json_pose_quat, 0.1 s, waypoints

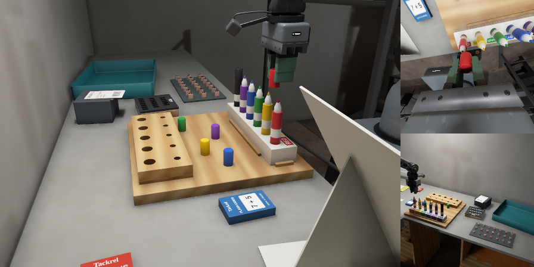R 344 -72 214, 1 0 -100, 7 -100 0, 21. Base. Camera 610 550 386, -14 -90 -42, -99 16 -2
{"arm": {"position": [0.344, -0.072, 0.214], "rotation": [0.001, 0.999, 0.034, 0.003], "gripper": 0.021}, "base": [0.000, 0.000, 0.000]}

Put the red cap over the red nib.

{"arm": {"position": [0.337, -0.062, 0.208], "rotation": [-0.002, 0.999, 0.032, -0.001], "gripper": 0.000}, "base": [0.000, 0.000, -0.001]}
